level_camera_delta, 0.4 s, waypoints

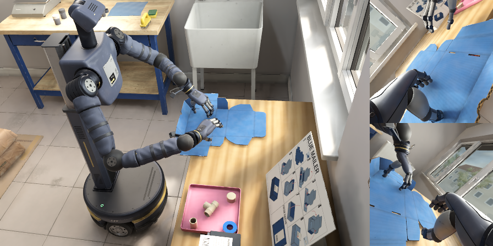R 35 1097 1184, 46 80 39, 42 -58 70, 56, tips 15 13 125, 21 84 126, 4 85 125, -12 84 122, -28 86 109. L -10 1161 1408, 13 99 1, -81 10 58, 76, tips 15 -1 124, 21 -92 126, 4 -92 125, -13 -92 122, -27 -90 109. Base. Camera 1961, -6 65 75, 100 9 0

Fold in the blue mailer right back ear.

R520520480513485478502t500497500i500500500m500499500r500500500l500500500 L496502502496500474500t500500500i500500500m500500500r500500500l499497498 B500500500
